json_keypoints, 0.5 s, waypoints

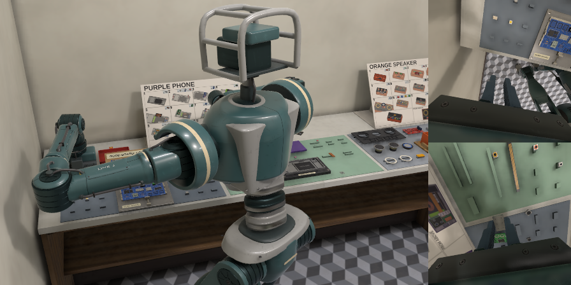R 357 -225 76, 0 1 -100, -84 54 0, 22. L 398 332 156, -1 0 -100, -50 -87 0, 18. Base. Camera -716 888 953, 61 -63 -48, -71 -70 1
{"right": {"points": [357.5, -225.7, 196.0, 374.8, -236.1, 75.9, 339.8, -213.7, 76.1]}, "left": {"points": [399.6, 331.8, 276.0, 388.9, 315.3, 156.1, 407.9, 348.6, 155.9]}, "base": [0.0, 0.0, 0.000]}

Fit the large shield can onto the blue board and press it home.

{"right": {"points": [423.6, -48.9, 192.8, 440.6, -57.4, 72.8, 407.5, -37.2, 72.9]}, "left": {"points": [399.5, 331.9, 276.2, 388.8, 315.3, 156.3, 407.8, 348.5, 156.1]}, "base": [0.2, 0.0, 0.000]}
